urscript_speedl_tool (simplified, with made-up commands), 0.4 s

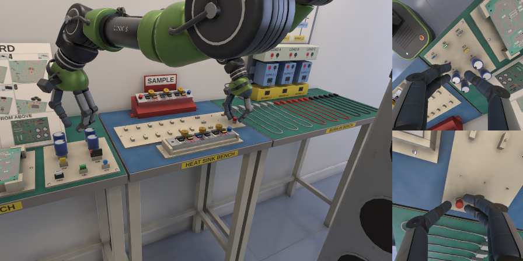R 177 365 896, 0 100 0, -75 0 66, 22, tips 0 -20 145, 12 19 146, -12 19 146. L -277 279 574, 0 100 0, -96 0 28, 24, tips 0 21 145, 12 -20 146, -12 -20 146. Base. Camera 392, 3 43 90, 100 -7 0

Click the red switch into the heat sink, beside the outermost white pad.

right: speedl(in_tool([0.000, 0.000, 0.000, 0.00, 0.00, 0.00]), a=5)
right: rq_move(238)
right: set_thumb([0.000, 0.009, 0.000])
right: set_index([0.000, -0.010, 0.000])
right: set_middle([0.000, -0.008, 0.000])
left: speedl(in_tool([0.000, 0.000, 0.000, 0.00, 0.00, 0.00]), a=5)
left: rq_move(206)
left: set_thumb([0.000, 0.000, 0.000])
left: set_index([0.000, 0.000, 0.000])
left: set_middle([0.000, 0.000, 0.000])
set_base([0.000, 0.000, 0.000])
